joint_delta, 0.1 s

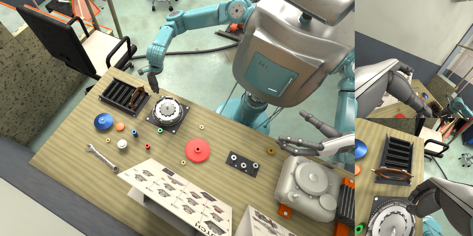R joints 42 61 -27 105 63 -105 140, 476 -397 122, 28 47 -84, -31 -78 -54, 11, tips 15 35 124, 24 60 125, 6 61 125. L joints 55 29 5 118 83 -82 68, 482 153 464, -8 -96 -26, -99 10 -7, 96, tips 15 12 123, 21 -106 124, 4 -106 125. Torso joints 262. Base. Camera 855 53 977, -34 -28 -90, -63 78 -1

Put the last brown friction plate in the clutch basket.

R543511471514444483437493t500507497i499496499m500497499 L500500500500500500499500 B500500500
